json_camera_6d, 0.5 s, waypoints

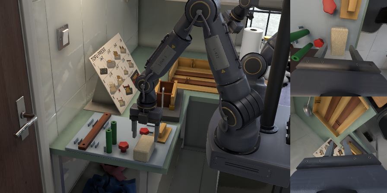R 362 -291 1687, -43 60 67, 42 79 -44, 29. L 1 148 1290, -3 90 44, 96 16 -25, 72. Base. Camera 1598, 3 -89 -45
{"right": {"position": [0.362, -0.291, 1.687], "rotation": [0.799, -0.087, 0.596, 0.417, 0.794, -0.443], "gripper": 0.029}, "left": {"position": [0.001, 0.148, 1.290], "rotation": [0.292, -0.416, 0.861, 0.956, 0.156, -0.249], "gripper": 0.072}, "base": [0.000, 0.000, 0.000]}

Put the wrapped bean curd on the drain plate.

{"right": {"position": [0.363, -0.291, 1.688], "rotation": [0.799, -0.086, 0.596, 0.416, 0.794, -0.443], "gripper": 0.029}, "left": {"position": [0.000, 0.163, 1.297], "rotation": [0.293, -0.414, 0.862, 0.955, 0.157, -0.250], "gripper": 0.072}, "base": [0.000, 0.000, 0.000]}
